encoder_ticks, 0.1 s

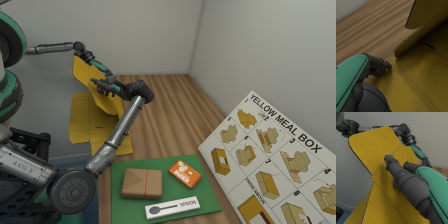R joints 53 25 -39 99 108 -88 -21, 374 20 932, -59 27 -76, 5 95 29, 0, tips 64 96 80, 23 80 104, 4 85 111, -13 78 106, -31 69 91. L joints -19 56 29 118 82 -61 -9, 425 353 817, -3 -25 -97, -95 31 -5, 96, tips 15 12 122, 21 -106 124, 4 -107 125, -12 -107 121, -28 -104 102. Torso joints 191. Base. Camera 319 -631 1350, 40 71 -58, 91 -40 13
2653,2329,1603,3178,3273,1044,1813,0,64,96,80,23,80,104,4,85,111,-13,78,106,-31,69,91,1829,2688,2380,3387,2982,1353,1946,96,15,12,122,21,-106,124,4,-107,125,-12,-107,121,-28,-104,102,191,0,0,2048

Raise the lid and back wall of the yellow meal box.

2671,2314,1574,3084,3218,1033,1732,0,65,96,79,23,80,104,4,85,111,-13,78,106,-31,68,91,1828,2673,2363,3373,2980,1372,1925,88,11,7,123,21,-106,124,1,-109,125,-13,-107,122,-28,-104,102,190,0,0,2048
